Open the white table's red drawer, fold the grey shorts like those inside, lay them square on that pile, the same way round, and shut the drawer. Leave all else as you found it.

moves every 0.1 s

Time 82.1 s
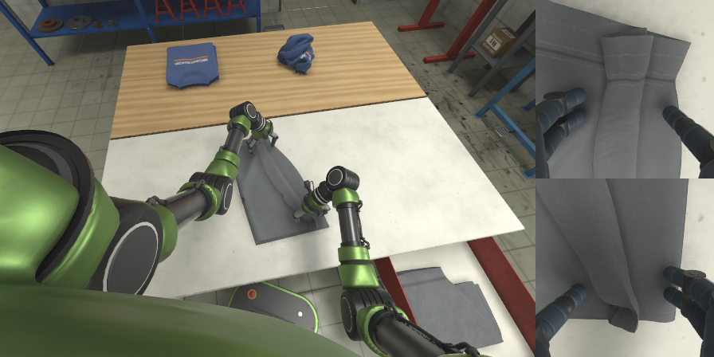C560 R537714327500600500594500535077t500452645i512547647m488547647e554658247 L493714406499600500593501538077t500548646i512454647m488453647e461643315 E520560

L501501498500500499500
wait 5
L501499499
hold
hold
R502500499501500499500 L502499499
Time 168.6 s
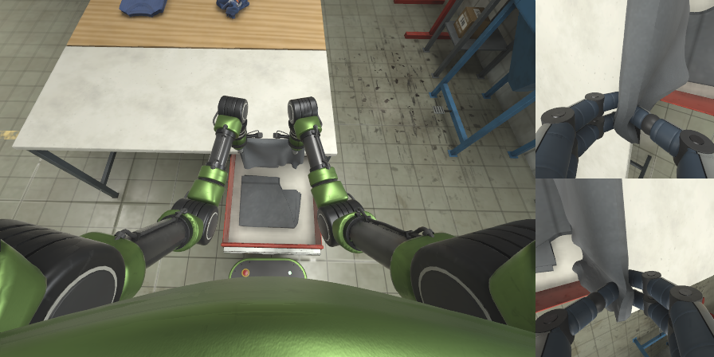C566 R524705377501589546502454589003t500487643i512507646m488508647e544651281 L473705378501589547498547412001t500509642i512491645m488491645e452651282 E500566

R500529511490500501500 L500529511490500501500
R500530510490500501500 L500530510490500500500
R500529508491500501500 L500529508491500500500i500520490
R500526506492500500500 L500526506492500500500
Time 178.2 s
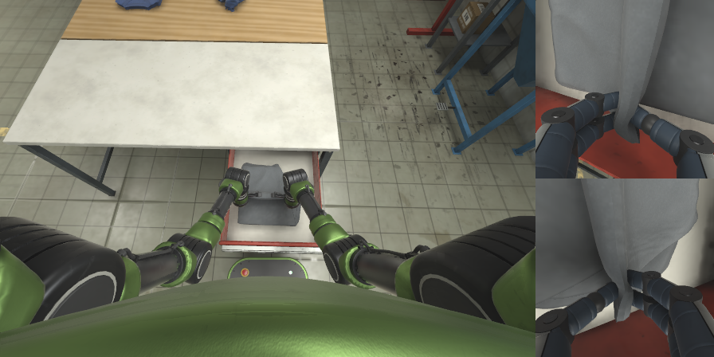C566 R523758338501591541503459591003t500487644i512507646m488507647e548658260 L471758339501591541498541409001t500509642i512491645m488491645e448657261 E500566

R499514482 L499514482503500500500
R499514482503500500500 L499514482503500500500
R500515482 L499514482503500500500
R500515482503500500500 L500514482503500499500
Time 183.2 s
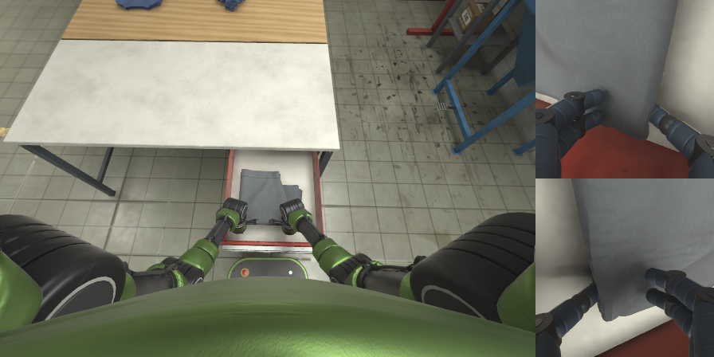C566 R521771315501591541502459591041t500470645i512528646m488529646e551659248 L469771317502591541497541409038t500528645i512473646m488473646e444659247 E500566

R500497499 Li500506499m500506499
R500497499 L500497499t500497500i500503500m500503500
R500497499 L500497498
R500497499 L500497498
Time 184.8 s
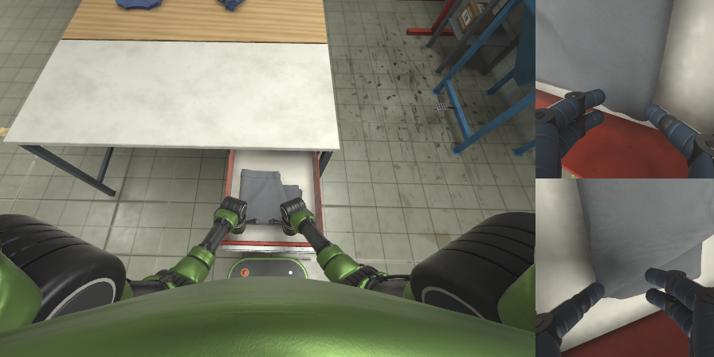C566 R521762313501591541502459591041t500471645i512528646m488529646e555659241 L469762314502591541497541409040t500529646i512472647m488472647e441659240 E500566

R500480499 L500481498
R500481499 L500481499
R500483499 L500483500
R500487499 L500486500
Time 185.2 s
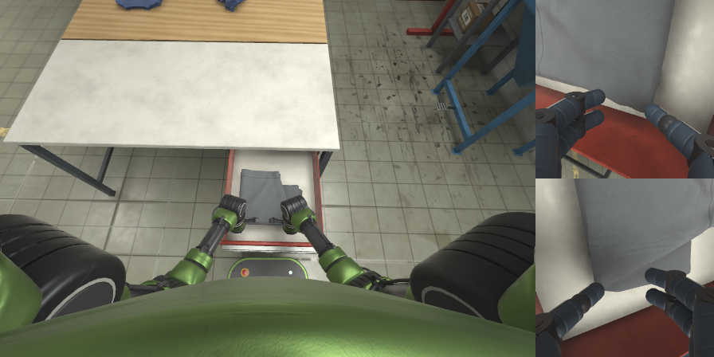C566 R521756313501591541502459591041t500471645i512528646m488529646e557659238 L469756314502591541497541409040t500529646i512472647m488472647e440659236 E500566

R500490500 L500490500
hold
hold
L500499499
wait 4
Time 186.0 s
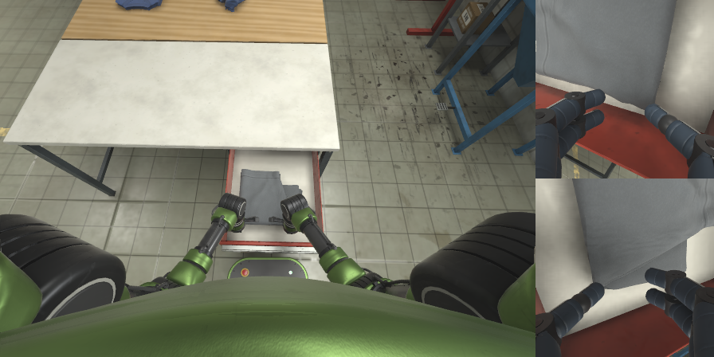C566 R521754313501591541502459591041t500471645i512528646m488529646e557659237 L469754314502591541497541409040t500529646i512472647m488472647e439659235 E500566

L501500500
hold
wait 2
R500494498t500502500i500498500m500498500 L499495499t500502500i500498500m500498500
R500488497501500500500t500505500i500496500m500496500 L498490498501499500500t500510500i500489500m500490500
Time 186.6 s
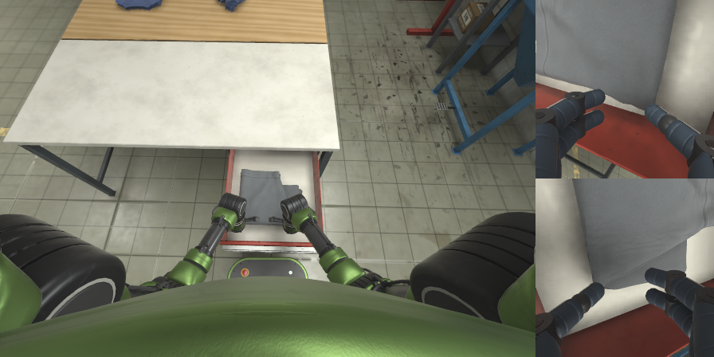C566 R521754313501591541502459591041t500471645i512528646m488529646e557659237 L469754315502591541497541409040t500529646i512472647m488472647e439659236 E500566

R500481494502500500500i500496500m500496500 L496482497t500518500i500481500m500481500
R499475491t500505500i500496500m500496500 L494476496502499501500t500525500i500475500m500475500
R498471487503501500500t500505500i500496500m500496500 L491470495503500501500t500527500i500473500m500473500
R497470484503501500500t500505500i500496500m500496500 L488466494503500501500t500528499i500473499m500475500
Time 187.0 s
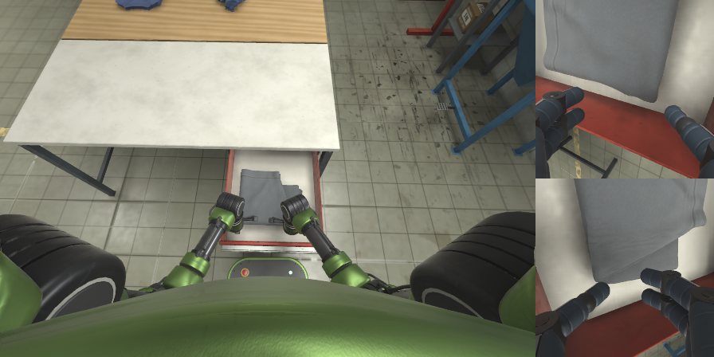C566 R520747311501590543502457590029t500477645i512523646m488524646e560658233 L468747314501590543498543410090t500554646i512447648m488447647e438658231 E500566

R497473480504501500500t500505500i500496500m500496500 L484465494503500500500t500520499i500480499m500479499
R495476477505500500500t500505500i500496500m500496500 L481466494504500500500t500512499i500488499
R494480472505500500500t500505500i500496500m500496500 L477468493504500500500
R492483469505500500500t500505500i500496500m500496500 L474469492504500500500
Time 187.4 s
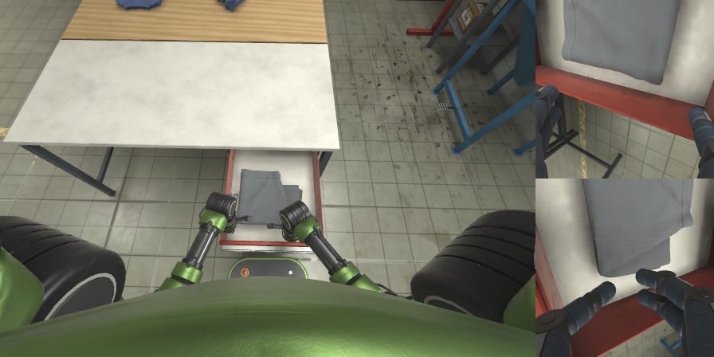C566 R519739304502588547503453588019t500483645i512519646m488519646e567656226 L462736312501589546498546411126t500575645i512426646m488426646e436656223 E500566

R491486466505500500500t500505500i500496500m500496500 L472470492
R490489464506500500500t500505500i500496500m500496500 L472471493503500500500
R491493463506500500500t500505500i500496500m500496500 L472472492504499500500
R491496463506500500500t500505500i500496500m500496500 L473473492504499501500
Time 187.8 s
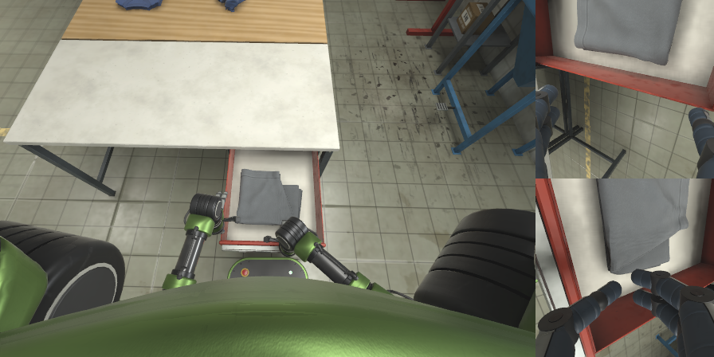C566 R516735293502585553503447585008t500489645i512514646m488514646e577654224 L453727310502587549498549413126t500575645i512426647m488426646e438654215 E500566

R491497463505499500500t500505500i500496500m500496500 L474474492504500501500
R491498462505499500500t500505500i500496500m500496500 L474475492504500501500
R491499461505500500500t500503500i500496500m500496500 L474476491504500500500
R491500461505500501500i500496500m500496500 L475476491504500500500
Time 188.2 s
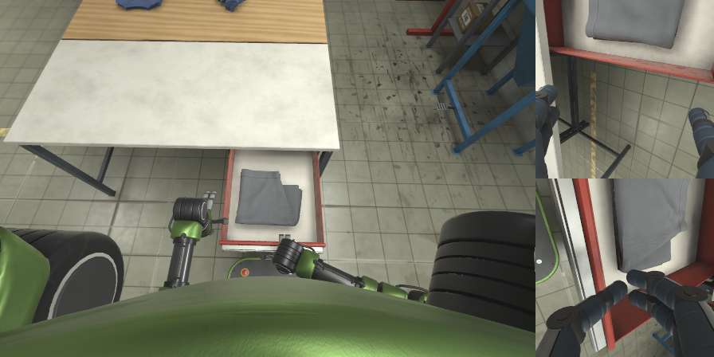C566 R513734281502581558502442581000t500494645i512510646m488510646e587652230 L444719308501585553498553415126t500575645i512426647m488426646e442651208 E500566

R492500462505500501500i500496500m500495500 L477479491503500500500
R493500465504500501500i500496500m500495500 L479482492503500500500
R494500471503500500500t500503498i500498499m500498499 L483486494
R495500478502500500500t500513494i500491496m500491496 L487489496502499501500
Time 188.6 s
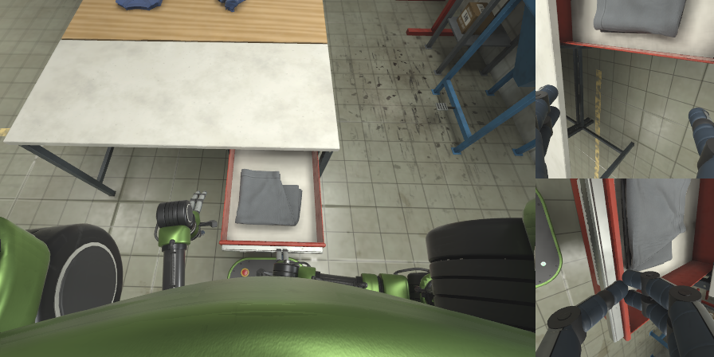C566 R511734271502578562502438578000t500495645i512506646m488506647e591651241 L438713305502583556498556417126t500575645i512426647m488426646e449649204 E500566

R496500487t500523486i500483491m500484491 L492494497
Rt500524484i500481490m500481490 L496497498
Rt500516490i500487493m500487493
R500500499t500508495i500493496m500493496
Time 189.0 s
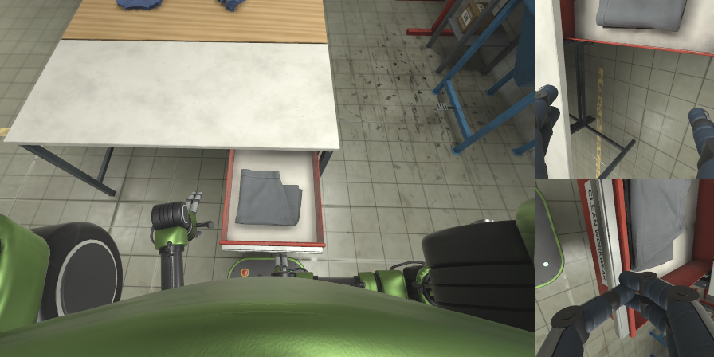C566 R510734267502578563502437577000t500501642i512504645m488504645e590652244 L436711304501582557498557418126t500575645i512426647m488426646e450649203 E500566

Rt500501499i500498499m500498499
Rt500496502i500503501m500503501
hold
Rt500497501
L500500501
R500500501
hold
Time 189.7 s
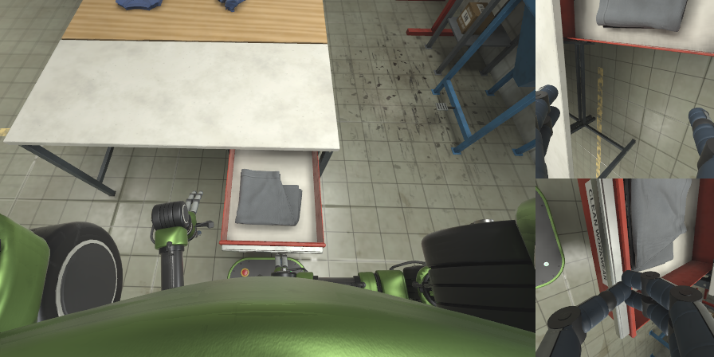C566 R510734267502578563502437578000t500498643i512506646m488506646e590652244 L436711305501582557498557418126t500575645i512426647m488426646e450649203 E500566

hold
hold
Rt500499500
R499504499e499505500 L500504499e501504500
R499511499e499512500 L500511499e501512500
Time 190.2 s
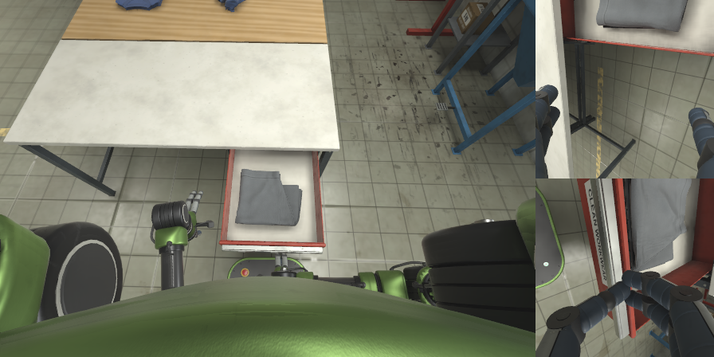C566 R510734267502578563502437578000t500497643i512506646m488506646e590652244 L436711305501582557498557418126t500575645i512426647m488426646e450649203 E500566

R500521500t500500501e499521500 L500521499e501520500
R500529500m500499500e499526500 L500529500e501526501
R500534500e498529500 L500534500e501528501
R500532500t500501500i500499500e499529500 L500532500e501529501
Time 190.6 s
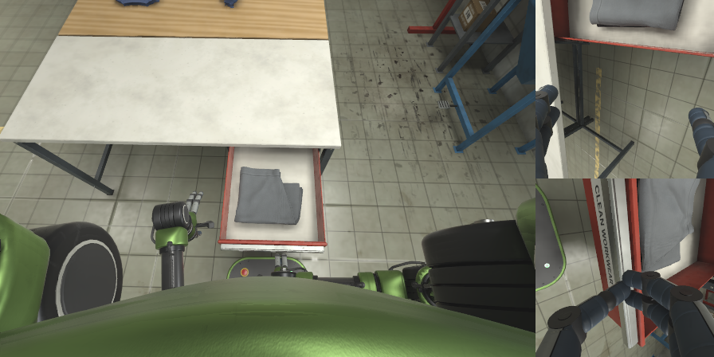C566 R509735267502578563502437578000t500497644i512506646m488506646e590652244 L436712305501582557498557418126t500575645i512426647m488426646e450649203 E500566

R500530500e499529500 L500530500e501529501
R500528500e500528500 L500528500e501529500
R500528500e500528500 L500528500e501528500
R500527500e500528500 L500527500e501528500
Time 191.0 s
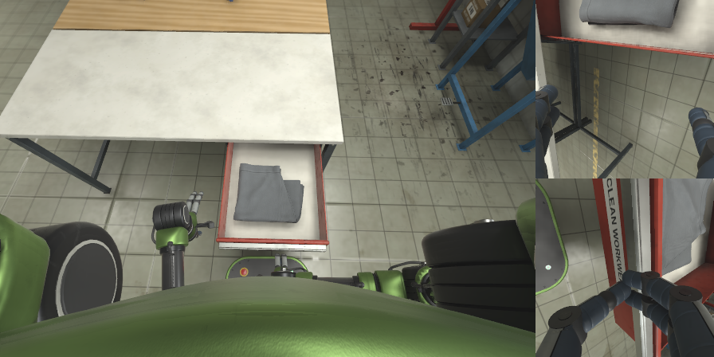C566 R509736267502578563502437578000t500497644i512506646m488506646e590652244 L436712305501582557498557418126t500575645i512426647m488426646e450649203 E500566

R500524500e501528500 L500525500e501528500
R500518499e502524500 L500518500e501525500
hold
hold
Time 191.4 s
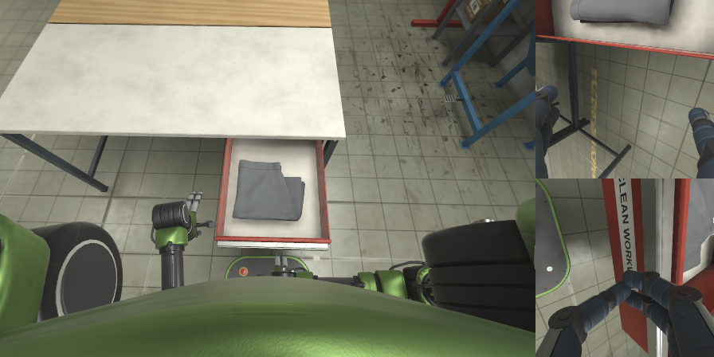C566 R510734267502578563502437578000t500497644i512506646m488506646e590652244 L436711305501582557498557418126t500575645i512426647m488426646e450649203 E500566

R500501500
hold
hold
R500500503
R500500506
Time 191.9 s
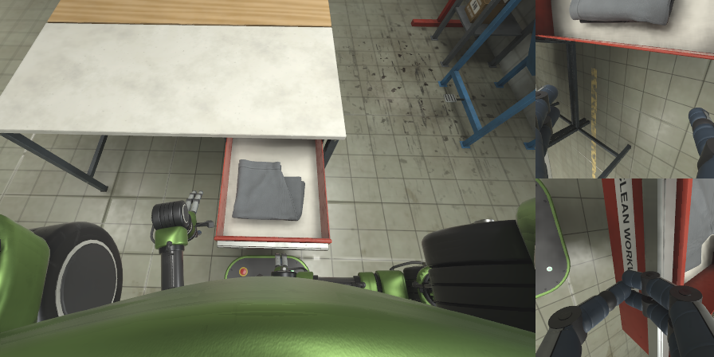C566 R510734267502578563502437578000t500497644i512506646m488506646e590652244 L436711305501582557498557418126t500575645i512426647m488426646e450649203 E500566

R500500509501500500500
R500501510
R500501511502499500500
R500500512
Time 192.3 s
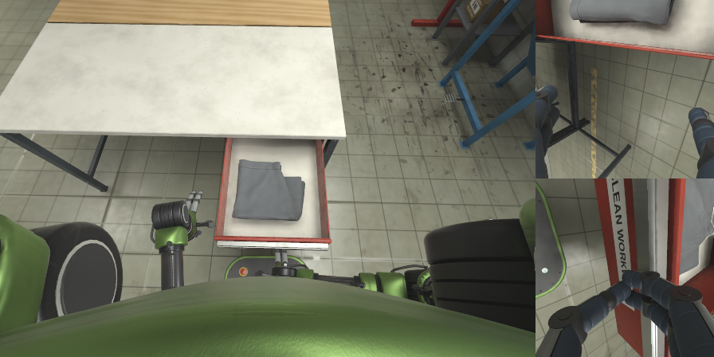C566 R510734271501577564502436577000t500497644i512506646m488506646e590652242 L436711305501582557498557418126t500575645i512426647m488426646e450649203 E500566

R500500513502500500500
R501500513
R501501517502500499500
R501501520502500499500
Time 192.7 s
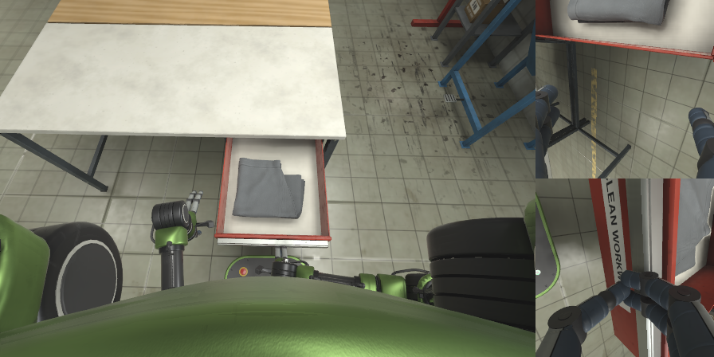C566 R510734275502576565502435576000t500497644i512505646m488505646e589652240 L436711305501582557498557418126t500575645i512426647m488426646e450649203 E500566

R501501525503500499500
R501501530503500500500
R501501536504500500500
R501501541505500500500
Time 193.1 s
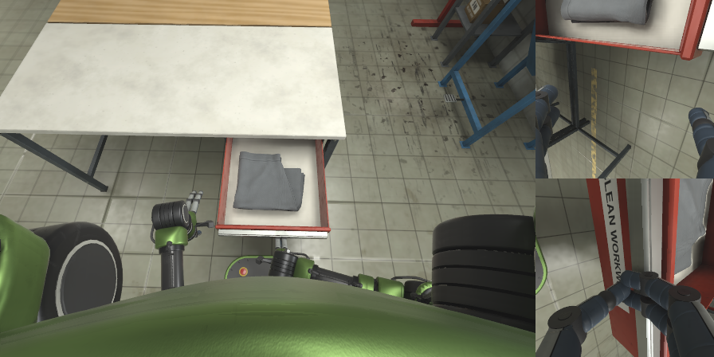C566 R510734285502573568502432573000t500497644i512505646m488505646e587652235 L436711305501582557498557418126t500575645i512426647m488426646e450649203 E500566

R501501546505500500500
R501500550506500500500
R501500553506500500500t500501500
R501500556507500500500
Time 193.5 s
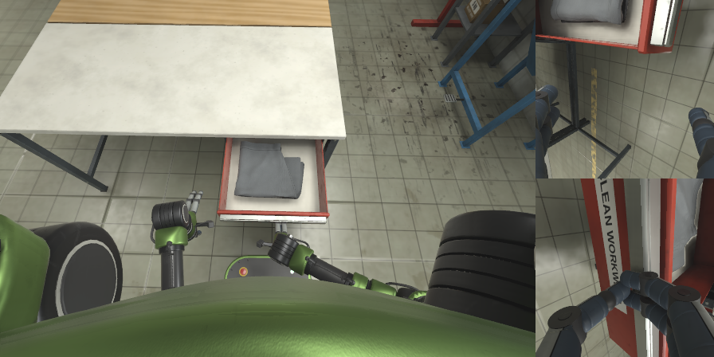C566 R510734300502569572501428569000t500497644i512504645m488504646e580654230 L436711305501582557498557418126t500575645i512426647m488426646e450649203 E500566

R501500557507500500500
R501500558507500500500
R501500558506500500500
R501500558506500500500
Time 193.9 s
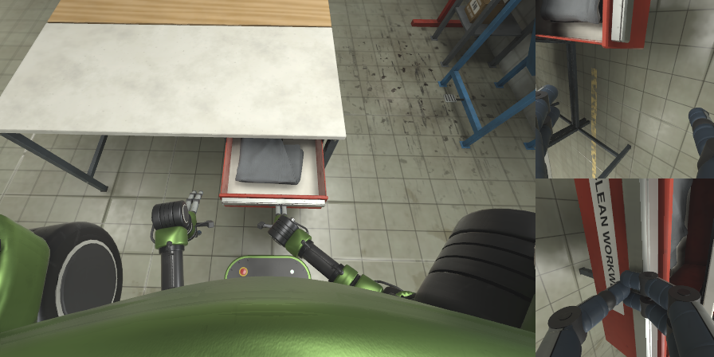C566 R511734318502564577501423564000t500496644i512504645m488504646e570656230 L436711305501582557498557418126t500575645i512426647m488426646e450649203 E500566

R501500558507500500500
R501500558507500499500
R501500558507501499500t500501499
R501500558507501500500
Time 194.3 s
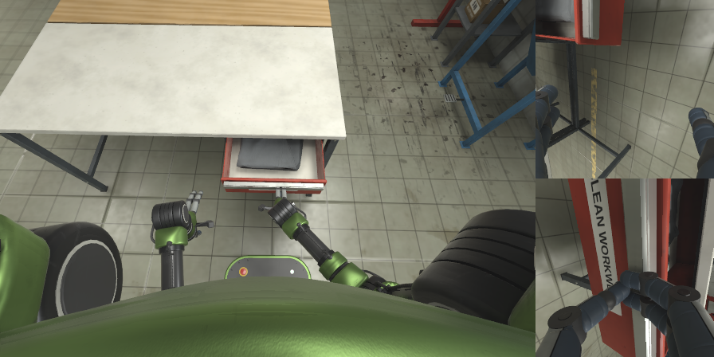C566 R511735336502558581501419558000t500496644i512504645m488504645e561658235 L436711305501582557498557418126t500575645i512426647m488426646e450649203 E500566

R501499557507500500500
R501499556506500500500
R501499553506500500500
R501499551506500500500
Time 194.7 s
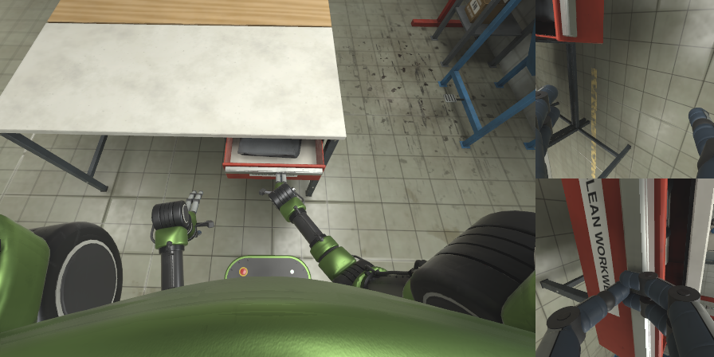C566 R512735353502552585501415552000t500496644i512504645m488504645e553659245 L436711305501582557498557418126t500575645i512426647m488426646e450649203 E500566

R501499548506500500500
R501499546505500500500t500501500m500502501
R501499542505500500500 L500500499
R501499538504500500500
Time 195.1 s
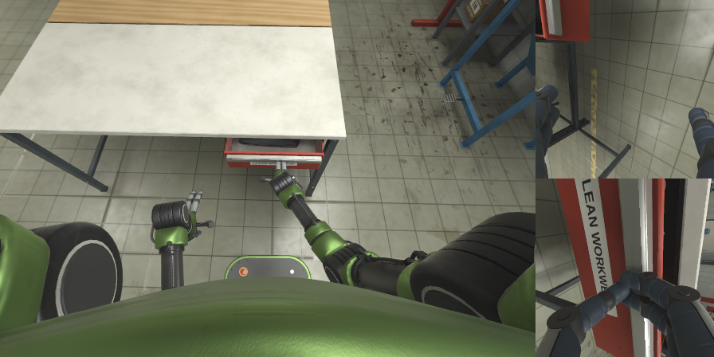C566 R512735365502548588501412548000t500496644i512504645m488504645e548658255 L436711305501582557498557418126t500575645i512426647m488426646e450649203 E500566

R500499532504500500500
R500499527
R500499521503500500500
R500499517
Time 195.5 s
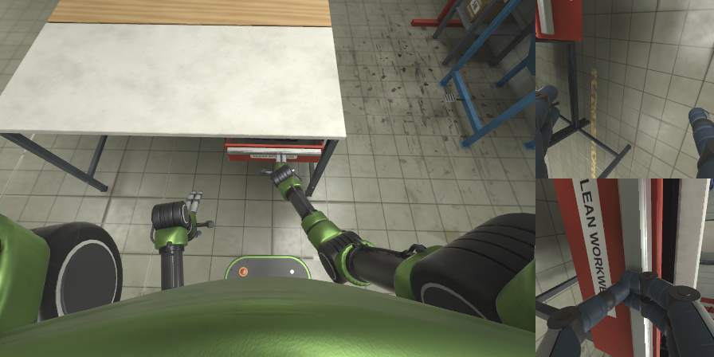C566 R512735375502545589501411545000t500496644i512504645m488504645e545657262 L436711304501582557498557418126t500575645i512426647m488426646e450649203 E500566

R500499512
R500499509
hold
R500499503
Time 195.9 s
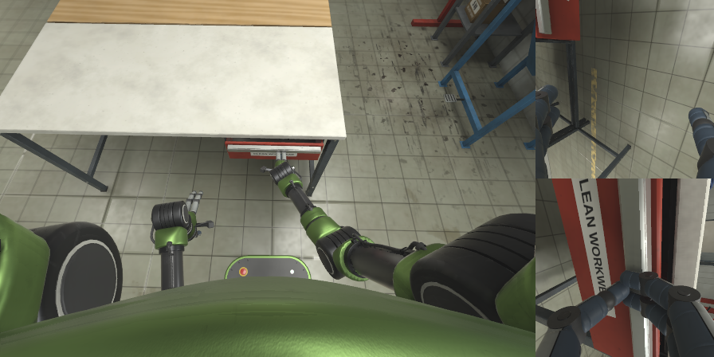C566 R513735378502544590501410544000t500496644i512504645m488504645e544656265 L436711304501582557498557418126t500575645i512426647m488426646e450649203 E500566

hold
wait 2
R499499502
R500499504
R500499506
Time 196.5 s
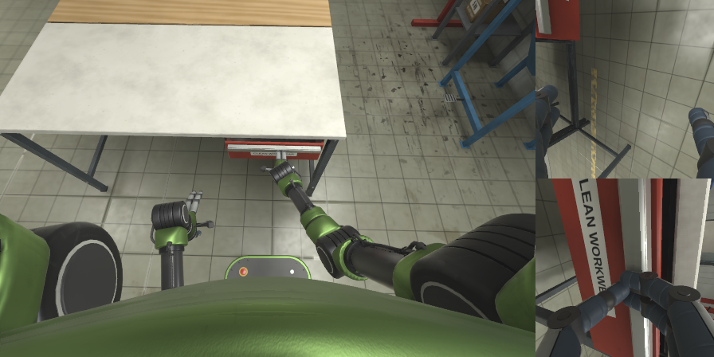C566 R513735378502544590501410544000t500496644i512504645m488504645e544656266 L436711304501582557498557418126t500575645i512426647m488426646e450649203 E500566

R500499507
R500499507
R500499508
R500499508
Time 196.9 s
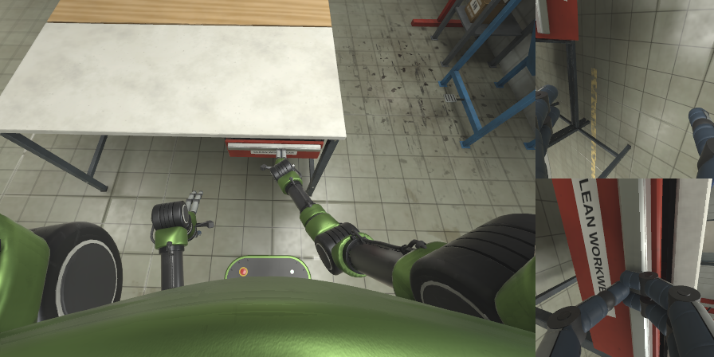C566 R513735380502544590501410544000t500496644i512504645m488504645e543656268 L436711304501582557498557418126t500575645i512426647m488426646e450649203 E500566

R500499508
R500499508
R500499508
R500499507
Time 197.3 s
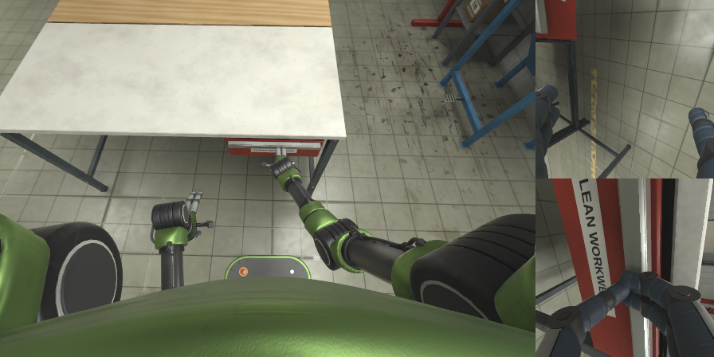C566 R513735383502544590501410544000t500496644i512505646m488505646e542655270 L436711304501582557498557418126t500575645i512426647m488426646e450649203 E500566

R500499505
R500500503
R500500502
R500499502
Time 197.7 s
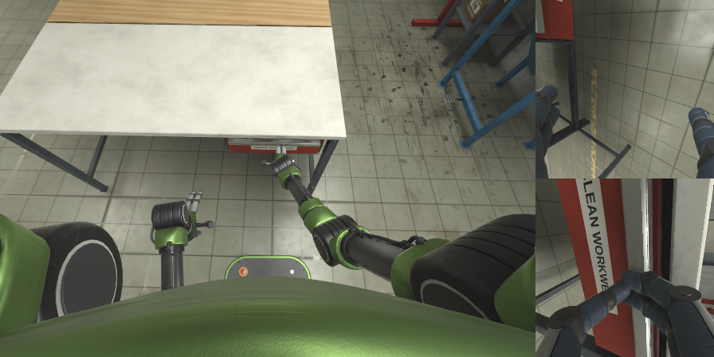C566 R513735384502544590501410544000t500497644i512506646m488506646e542654272 L436711304501582557498557418126t500575645i512426647m488426646e450649202 E500566

R500499502
R500499502
R500500502m500499500
R500499502
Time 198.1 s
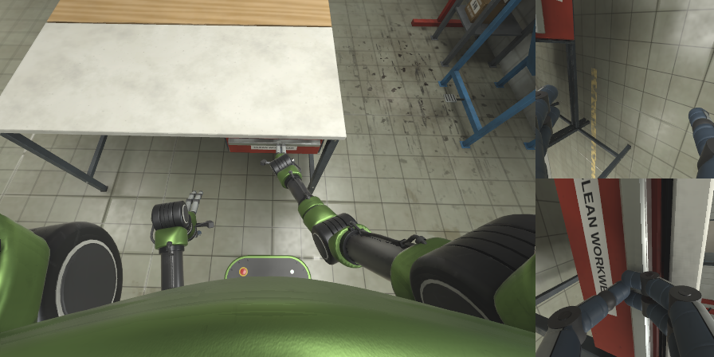C566 R513735385502544590501410544000t500497644i512506646m488506646e541654273 L436711304501582557498557418126t500575645i512426647m488426646e450649202 E500566

R500499502t500501500
R500499503
R500499503t500502500
R500499503
